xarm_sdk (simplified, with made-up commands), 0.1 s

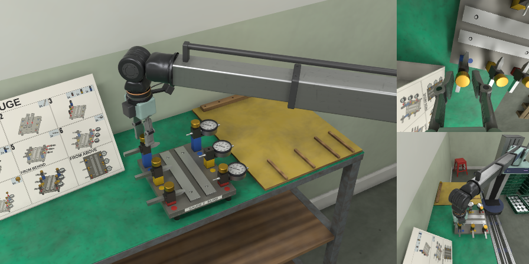R 794 -644 147, 0 0 -100, -25 97 0, 34. Base. Camera 1103 341 926, -35 -72 -60, -89 45 -3
arm.set_servo_cartesian([793.9, -643.9, 147.3, -179.9, 0.0, -165.6])
arm.set_gripper_position(300)
base.move(0.0, 0.0, 0.0)

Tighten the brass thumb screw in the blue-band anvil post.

arm.set_servo_cartesian([793.8, -643.7, 147.2, -179.9, 0.0, -126.6])
base.move(0.1, 0.0, 0.0)
